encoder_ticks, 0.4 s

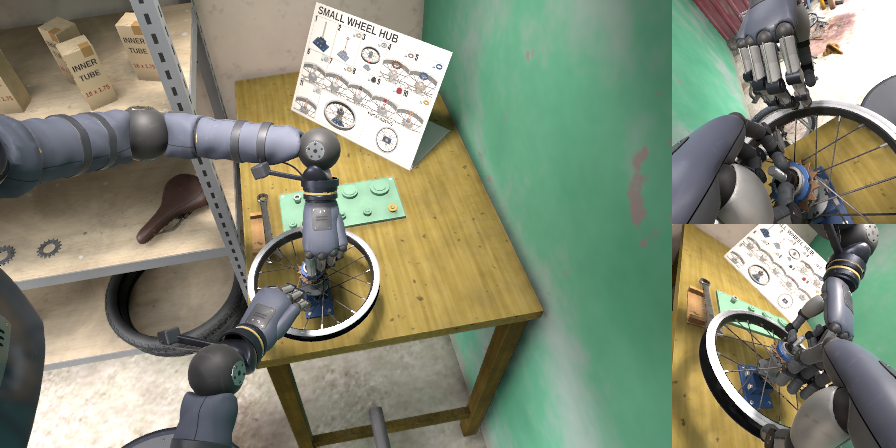R joints 28 11 -68 104 14 -48 20, 404 165 115, 18 29 -94, 50 80 34, 40, tips 15 20 124, 21 75 125, 4 74 126, -12 75 122, -27 77 109. L joints 38 47 -44 81 97 -83 -73, 476 261 109, -14 -2 -99, 5 100 -3, 4, tips 17 -33 107, 20 -59 109, 6 -45 63, -10 -42 56, -22 -42 51. Torso joints 776. Base. Camera 475 -289 897, 6 63 -77, 98 -17 -6
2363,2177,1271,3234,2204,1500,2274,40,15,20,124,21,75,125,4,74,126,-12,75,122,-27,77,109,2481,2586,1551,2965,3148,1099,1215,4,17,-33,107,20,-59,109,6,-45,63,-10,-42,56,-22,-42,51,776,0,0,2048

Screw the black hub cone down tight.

2364,2177,1271,3235,2204,1498,2274,40,15,19,124,21,75,125,4,74,125,-12,74,121,-27,77,109,2638,2470,1392,2816,3108,842,820,0,20,-47,99,21,-43,99,6,-45,63,-10,-42,57,-22,-42,51,776,0,0,2048
